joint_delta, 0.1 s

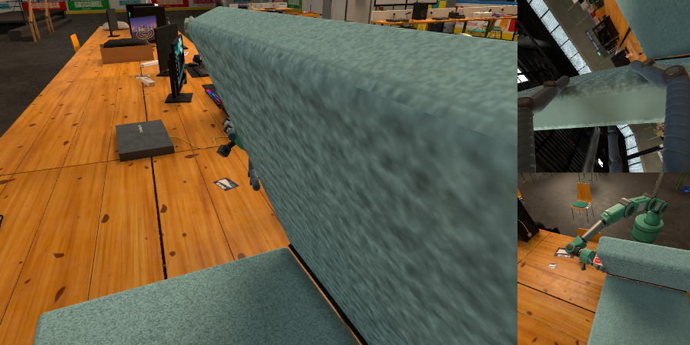R joints 125 68 7 37 81 113 148, -258 -895 427, 98 -18 1, -2 -15 -99, 128. Torso joints 147. Camera 378 -1095 729, -85 26 -45, 30 95 -2

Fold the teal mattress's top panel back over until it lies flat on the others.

R497525490499594471572501
